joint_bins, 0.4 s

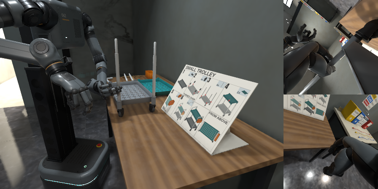R joints -43 67 10 130 30 -48 50, 396 -449 174, -1 0 -100, 97 -26 -1, 50, tips 17 13 123, 27 80 125, 6 80 125, -13 40 66. L joints 19 8 -72 70 -110 -44 36, 459 -189 166, 97 0 23, -1 100 3, 7, tips 17 -35 123, 24 -57 124, 6 -60 124, -14 -43 56. Torso joints 695. Base. Camera 707 -908 413, -17 92 -35, 98 18 0

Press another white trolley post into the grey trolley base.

128 128 128 128 128 128 128 133 128 128 128 128 128 128 128 128 128 128 128 128 130 124 124 114 123 121 139 0 128 128 128 128 128 128 128 128 128 128 128 128 128 128 128 128
